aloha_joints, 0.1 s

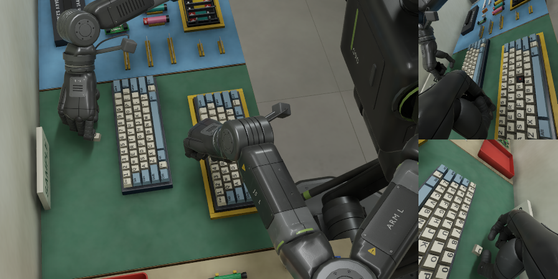R joints 82 20 -76 50 104 -67 -55, 622 -86 35, 0 0 -100, 22 98 0, 8, tips 17 30 106, 18 64 108, 7 43 74, -10 40 66, -22 39 59. L joints 86 47 -87 126 71 -56 23, 384 57 74, 0 0 -100, -50 87 0, 0, tips 21 -44 80, 17 -47 124, 6 -44 74, -10 -40 66, -23 -39 60. Torso joints 266. Base. Camera 499 738 1115, -9 -57 -82, -99 17 -1
[1.507, 0.819, -1.513, 2.198, 1.245, -0.982, 0.397, 0.00, 0.021, -0.044, 0.080, 0.017, -0.047, 0.124, 0.006, -0.044, 0.074, -0.010, -0.040, 0.066, -0.023, -0.039, 0.060, 1.425, 0.354, -1.318, 0.875, 1.823, -1.172, -0.958, 0.09, 0.017, 0.030, 0.106, 0.018, 0.064, 0.108, 0.007, 0.043, 0.074, -0.010, 0.040, 0.066, -0.022, 0.039, 0.059, 0.266, 0.000, 0.000, 0.000]

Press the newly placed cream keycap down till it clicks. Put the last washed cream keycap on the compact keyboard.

[1.505, 0.821, -1.514, 2.198, 1.243, -0.980, 0.395, 0.00, 0.021, -0.044, 0.081, 0.017, -0.047, 0.124, 0.006, -0.044, 0.074, -0.009, -0.040, 0.066, -0.022, -0.039, 0.060, 1.425, 0.353, -1.318, 0.874, 1.822, -1.171, -0.957, 0.09, 0.017, 0.030, 0.106, 0.018, 0.064, 0.108, 0.007, 0.043, 0.074, -0.010, 0.040, 0.066, -0.022, 0.039, 0.059, 0.266, 0.000, 0.000, 0.000]
